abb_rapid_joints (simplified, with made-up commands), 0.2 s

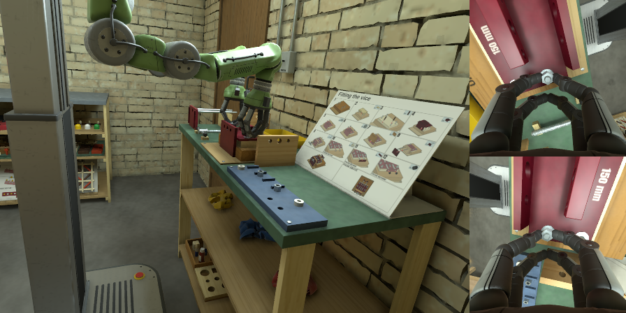R joints -10 -4 74 33 130 141 127, 506 -100 949, -13 5 -99, 98 18 -12, 11, tips 18 -14 147, 18 13 145, -18 4 143, -18 -7 143. L joints -11 -5 71 39 60 -141 47, 508 94 948, -10 -7 -99, -94 34 7, 11, tips 19 13 146, 18 -15 146, -18 -5 143, -18 6 143. Torso joints 771. Base. Camera 92 -975 1153, 37 88 -29, 93 -36 8
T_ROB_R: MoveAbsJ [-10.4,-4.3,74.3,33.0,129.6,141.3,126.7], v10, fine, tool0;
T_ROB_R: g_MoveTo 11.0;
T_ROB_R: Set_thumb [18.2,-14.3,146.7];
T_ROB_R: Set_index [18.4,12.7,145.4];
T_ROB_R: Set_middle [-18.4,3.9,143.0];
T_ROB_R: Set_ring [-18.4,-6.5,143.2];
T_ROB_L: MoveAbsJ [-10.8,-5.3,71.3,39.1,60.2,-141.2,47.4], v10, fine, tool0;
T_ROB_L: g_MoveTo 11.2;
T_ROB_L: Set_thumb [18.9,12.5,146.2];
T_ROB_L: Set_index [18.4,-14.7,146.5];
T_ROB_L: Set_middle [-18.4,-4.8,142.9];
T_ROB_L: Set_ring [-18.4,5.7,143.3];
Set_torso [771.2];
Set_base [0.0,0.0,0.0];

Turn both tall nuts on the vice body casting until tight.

T_ROB_R: MoveAbsJ [-10.7,-1.6,70.9,34.1,122.4,150.3,147.5], v80, fine, tool0;
T_ROB_R: g_MoveTo 0.1;
T_ROB_R: Set_thumb [18.4,5.1,137.9];
T_ROB_R: Set_index [18.4,-10.7,135.0];
T_ROB_R: Set_middle [-18.4,-11.6,135.0];
T_ROB_R: Set_ring [-18.4,9.5,135.7];
T_ROB_L: MoveAbsJ [-10.2,-8.4,65.7,52.5,59.8,-137.8,17.5], v300, fine, tool0;
T_ROB_L: g_MoveTo 0.0;
T_ROB_L: Set_thumb [17.9,-4.8,138.2];
T_ROB_L: Set_index [18.4,10.4,134.1];
T_ROB_L: Set_middle [-18.4,9.7,135.3];
T_ROB_L: Set_ring [-18.4,-8.8,135.8];
Set_base [-0.2,-0.2,0.0];
